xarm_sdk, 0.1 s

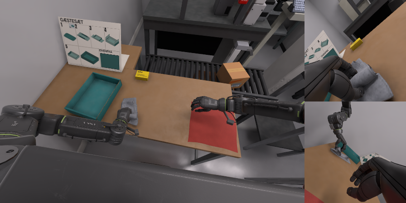R 455 -169 882, 6 46 -89, 13 88 46, 12, tips 12 27 104, 18 51 105, 3 51 105, -11 52 102, -23 54 91. L 394 180 826, 29 3 -96, -95 -11 -29, 18, tips 13 -24 104, 18 -54 106, 3 -54 105, -11 -54 102, -24 -56 92. Base. Head 8 59. Camera 120 9 1472, 51 8 -86, 14 -99 0
right.set_servo_cartesian([455.1, -168.9, 882.0, 152.3, -0.2, 171.8])
right.set_gripper_position(123)
right.move_thumb(12.4, 27.0, 104.3)
right.move_index(17.6, 51.4, 105.2)
right.move_middle(3.3, 51.3, 105.4)
right.move_ring(-10.8, 52.0, 102.2)
right.move_little(-23.4, 54.1, 91.5)
left.set_servo_cartesian([393.7, 179.6, 826.1, -162.9, -0.1, -83.4])
left.set_gripper_position(187)
left.move_thumb(12.6, -23.9, 104.1)
left.move_index(17.8, -54.3, 105.6)
left.move_middle(3.1, -54.1, 105.4)
left.move_ring(-10.5, -54.3, 102.5)
left.move_little(-23.6, -55.9, 92.1)
base.move(0.0, 0.0, 0.0)
head.move(8.3, 58.8)

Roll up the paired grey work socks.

right.set_servo_cartesian([455.3, -168.8, 882.0, 152.3, -0.2, 171.8])
right.set_gripper_position(126)
right.move_thumb(12.3, 26.7, 104.9)
right.move_index(17.6, 51.6, 105.3)
right.move_middle(3.3, 51.4, 105.5)
right.move_ring(-10.8, 51.9, 102.3)
right.move_little(-23.4, 54.0, 91.4)
left.set_servo_cartesian([396.7, 180.3, 823.9, -160.0, 0.0, -83.4])
left.set_gripper_position(112)
left.move_thumb(12.6, -25.9, 105.1)
left.move_index(17.8, -49.3, 105.6)
left.move_middle(3.1, -50.1, 105.4)
left.move_ring(-10.5, -50.6, 102.4)
left.move_little(-23.6, -51.9, 92.1)
base.move(0.0, -0.2, 0.0)
